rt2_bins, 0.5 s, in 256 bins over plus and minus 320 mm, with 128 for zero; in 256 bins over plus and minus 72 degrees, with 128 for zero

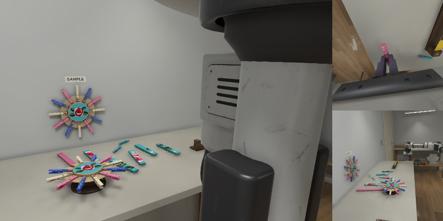R 633 -563 83, 2 -27 -96, 100 8 -1, 9. Base. Camera 33 285 398, 81 -54 -20, -55 -83 2

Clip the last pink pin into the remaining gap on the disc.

0 144 181 130 130 123 167 254 128 128 128
